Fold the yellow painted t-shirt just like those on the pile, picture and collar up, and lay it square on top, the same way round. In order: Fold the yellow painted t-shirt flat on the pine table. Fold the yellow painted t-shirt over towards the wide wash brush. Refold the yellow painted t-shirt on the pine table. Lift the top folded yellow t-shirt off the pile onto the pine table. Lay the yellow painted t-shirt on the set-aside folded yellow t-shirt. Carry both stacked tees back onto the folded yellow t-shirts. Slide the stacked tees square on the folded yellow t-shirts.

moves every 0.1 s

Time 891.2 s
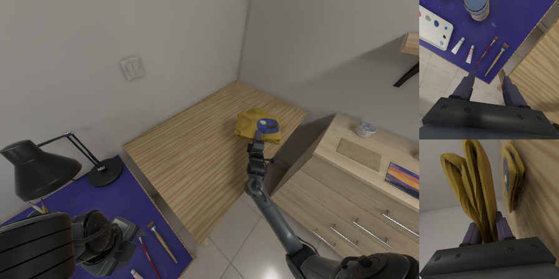C551 R565641376526496597501600504032e577656241 L444625255500600500538500593060e393530208 E470550

R500500520502510499500
R499499520501510499500
R499499519501509500500
R499499518502509499500
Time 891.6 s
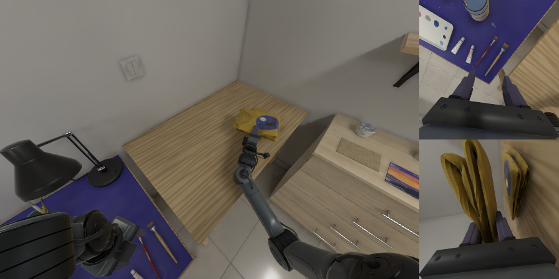C551 R565641386541496591501600504032e564655253 L444625255500600500538500593060e393530208 E470550

R500500518501510499500
R499500518501509499500
R499499517502509499500
R500500515501509499500
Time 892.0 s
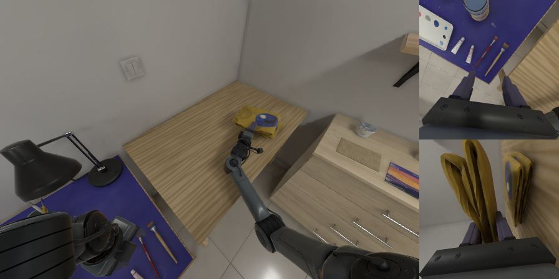C551 R565641393553496585502600504032e553650264 L444625255500600500538500593060e393530208 E470550

R500500515501509499500
R500501514501509500500
R500501513501508500500
R500500511501507499500
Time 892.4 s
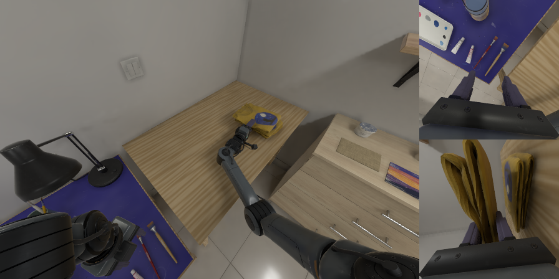C551 R565642400565496576502600503032e544642275 L444625255500600500538500593060e393530208 E470550

R501500510501506499500
R501500509501504499500
R501500507501503499500
R501501506501503499500
